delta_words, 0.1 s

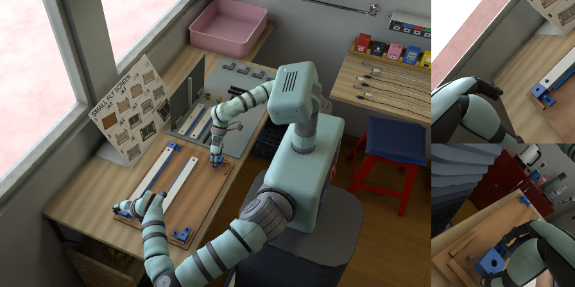R 5 1327 1082, 0 100 0, -34 0 -94, 35, tips 13 8 104, 18 66 105, 3 47 106. L -300 1254 769, -9 99 5, 90 10 -42, 81, tips 13 10 103, 18 -89 104, 3 -90 105. Base. Camera 1384, 0 75 66, 100 0 0

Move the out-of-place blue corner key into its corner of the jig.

R right 11 up 24 near 4 cw 1 close 15t500513499i500492499m501493497 L right 0 B500500500
